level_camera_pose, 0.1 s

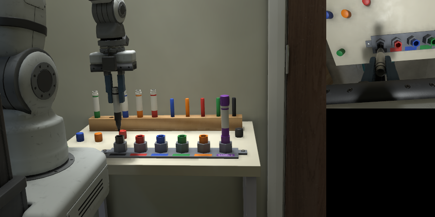R -133 201 1018, 0 100 0, 99 0 -17, 18. Base. Camera 353, -1 23 97, 100 5 0
R467550504500600500599500483018 B500500500

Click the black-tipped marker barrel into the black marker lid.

R467551505500600500599500483010
